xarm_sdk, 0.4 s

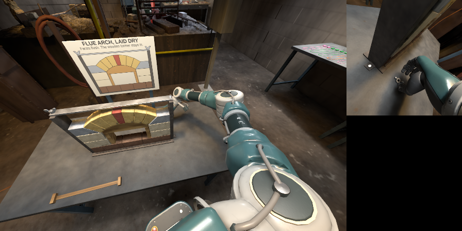R 588 -246 47, 0 0 -100, 5 100 0, 33, tips 15 23 124, 21 71 126, 4 71 125, -13 71 121, -28 74 109. Base. Camera 124 -42 683, 58 -32 -75, -48 -88 0
arm.set_servo_cartesian([587.7, -245.5, 47.1, 179.8, 0.0, 177.1])
arm.set_gripper_position(291)
arm.move_thumb(15.0, 22.7, 124.3)
arm.move_index(20.9, 70.5, 125.5)
arm.move_middle(3.8, 70.5, 125.0)
arm.move_ring(-12.9, 71.0, 121.4)
arm.move_little(-27.6, 73.7, 109.1)
base.move(0.0, 0.0, 0.0)

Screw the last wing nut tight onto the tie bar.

arm.set_servo_cartesian([587.9, -246.2, 42.6, 180.1, 0.0, 177.4])
arm.set_gripper_position(290)
arm.move_thumb(14.7, 22.2, 124.4)
arm.move_index(21.0, 70.5, 125.6)
arm.move_middle(3.7, 71.1, 125.0)
arm.move_ring(-13.2, 71.3, 121.6)
arm.move_little(-27.6, 73.9, 109.2)
base.move(0.0, 0.1, 0.0)
